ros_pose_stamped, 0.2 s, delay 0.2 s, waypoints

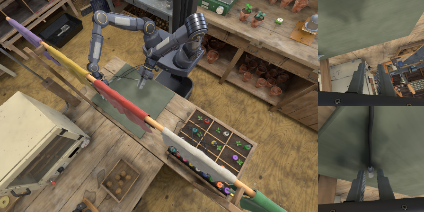R 663 -158 32, 40 50 -77, -78 62 0, 20. L 486 63 153, 83 3 -56, 18 93 31, 19. Base. Camera 785 496 1018, -28 -26 -92, -59 81 -5
right_pose: {position: {x: 0.6632, y: -0.1576, z: 0.0319}, orientation: {x: -0.409, y: 0.846, z: 0.150, w: 0.307}}
right_gripper: {position: 0.0196}
left_pose: {position: {x: 0.4857, y: 0.0628, z: 0.1527}, orientation: {x: 0.154, y: 0.871, z: 0.098, w: 0.456}}
left_gripper: {position: 0.0193}
base: {forward: 0.0000, left: 0.0000, turn_left: 0.000}

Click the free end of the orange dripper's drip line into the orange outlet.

right_pose: {position: {x: 0.6551, y: -0.1635, z: 0.0619}, orientation: {x: -0.407, y: 0.846, z: 0.149, w: 0.310}}
left_pose: {position: {x: 0.4849, y: 0.0630, z: 0.1525}, orientation: {x: 0.151, y: 0.871, z: 0.102, w: 0.457}}
base: {forward: 0.0000, left: -0.0006, turn_left: 0.000}
